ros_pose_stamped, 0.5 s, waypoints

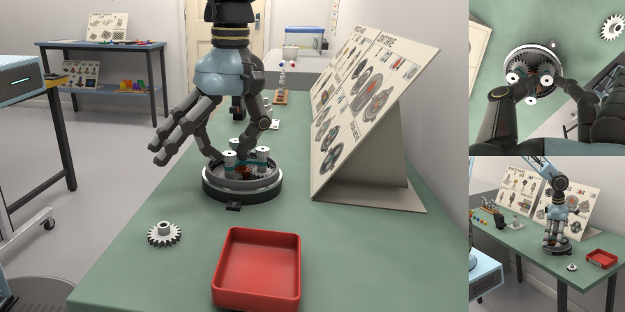R 627 15 84, -1 0 -100, -90 -44 1, 25, tips 0 -25 176, 30 124 157, 0 23 178, -30 124 157. Camera 681 -533 313, -7 91 -40, 100 8 1
pose: {position: {x: 0.6272, y: 0.0149, z: 0.0845}, orientation: {x: 0.848, y: -0.529, z: -0.002, w: 0.003}}
gripper: {position: 0.0251}
thumb: {thumb_x: 0.0000, thumb_y: -0.0250, thumb_z: 0.1761}
index: {index_x: 0.0303, index_y: 0.1242, index_z: 0.1571}
middle: {middle_x: 0.0000, middle_y: 0.0234, middle_z: 0.1778}
ring: {ring_x: -0.0303, ring_y: 0.1243, ring_z: 0.1570}

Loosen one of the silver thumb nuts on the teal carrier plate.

pose: {position: {x: 0.6271, y: 0.0146, z: 0.0841}, orientation: {x: 0.983, y: -0.184, z: -0.001, w: 0.002}}
gripper: {position: 0.0034}
thumb: {thumb_x: 0.0000, thumb_y: 0.0099, thumb_z: 0.1589}
index: {index_x: 0.0303, index_y: 0.1172, index_z: 0.1631}
middle: {middle_x: 0.0000, middle_y: -0.0264, middle_z: 0.1491}
ring: {ring_x: -0.0303, ring_y: 0.1173, ring_z: 0.1630}
